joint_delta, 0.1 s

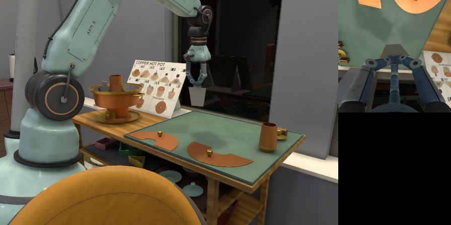R joints -6 15 86 4 63 -77, 513 70 219, 7 8 -99, 14 99 9, 0, tips 0 -8 145, 6 2 146, -9 5 147. Torso joints 145. Base. Camera -163 -704 389, 55 79 -28, 82 -57 -1

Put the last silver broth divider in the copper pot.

R439477514487514557499t500508496i487496493m515491491 B500500500
